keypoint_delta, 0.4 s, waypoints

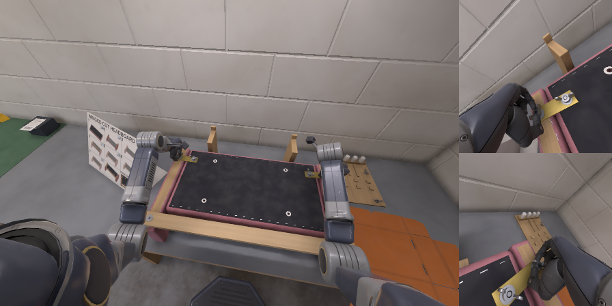R 415 617 422, -1 100 0, 91 1 41, 2, tips 18 34 105, 19 58 107, 6 45 63, -10 43 56, -22 42 51. L -236 607 523, 0 100 1, -10 1 -100, 4, tips 18 -33 106, 19 -59 108, 7 -45 63, -10 -43 56, -22 -42 50. Base. Camera 769, 0 75 67, 100 0 0

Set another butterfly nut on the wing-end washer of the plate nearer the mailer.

R500495499504501510499501489t499502499i500499500m500500502r500500502l501499501 L501502500500500503499500494t502496498i500504499m500500500r500500500l500500500 B500500500
